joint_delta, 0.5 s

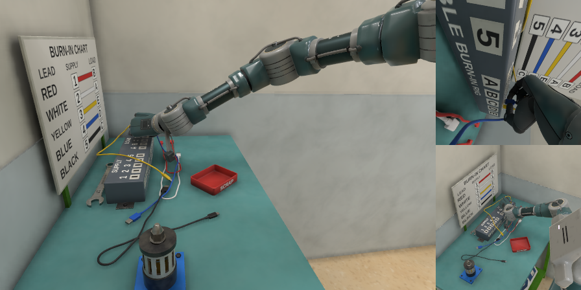R joints 63 60 -93 61 1 -46 43, 613 -629 889, 2 -88 -48, 100 -1 5, 0, tips 13 36 105, 18 58 110, 7 45 62, -10 44 55, -22 42 51. Torso joints 735. Base. Camera 516 203 1194, -18 -91 -39, -98 17 4

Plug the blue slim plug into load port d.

R487493497488491507513501t507521487i505478484m500500500r500499500l501499500 B500500500
